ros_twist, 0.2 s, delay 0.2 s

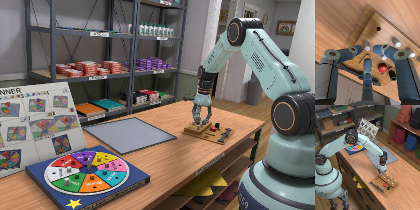R 14 -590 74, 1 0 -100, -63 -78 0, 25, tips 0 -20 146, 18 10 146, -18 11 146. Base. Camera 570 582 502, -26 -93 -27, -97 24 10

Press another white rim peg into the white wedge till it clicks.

twist: {linear: {x: 0.004, y: 0.002, z: -0.039}, angular: {x: 0.00, y: 0.00, z: 0.00}}
gripper: {position: 0.025}
thumb: {thumb_x: 0.000, thumb_y: 0.000, thumb_z: 0.000}
index: {index_x: 0.000, index_y: 0.000, index_z: 0.000}
middle: {middle_x: 0.000, middle_y: 0.000, middle_z: 0.000}
cmd_vel: {linear: {x: 0.000, y: 0.000}, angular: {z: 0.00}}
